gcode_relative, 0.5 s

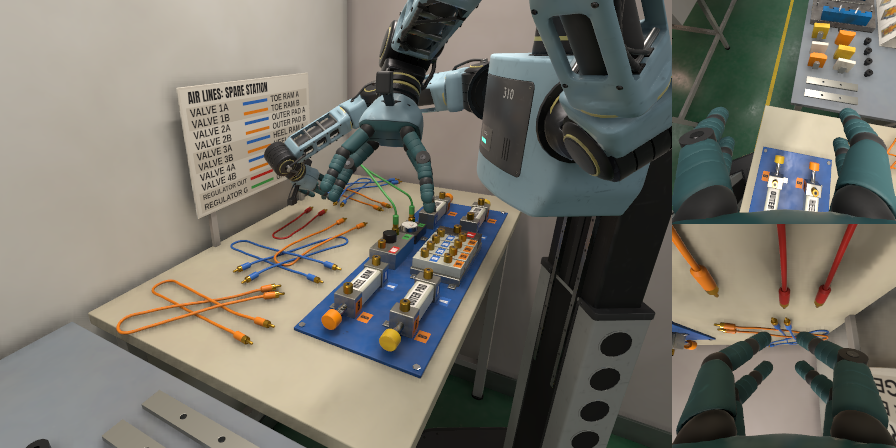R 457 -474 88, -40 -68 -61, 86 -51 -1, 25, tips 19 -21 131, 19 21 131, -19 20 131, -19 -21 131. L 346 201 314, 22 60 -77, 94 -35 0, 112, tips 19 66 131, 19 -66 131, -19 -66 131, -19 66 131. Base. Camera 398 711 495, 1 -92 -40, -100 0 -2

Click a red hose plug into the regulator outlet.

T1 G91 G1 X-0.5 Y-0.6 Z-3.2 A0.0 B-0.2 C-0.3 S25.3
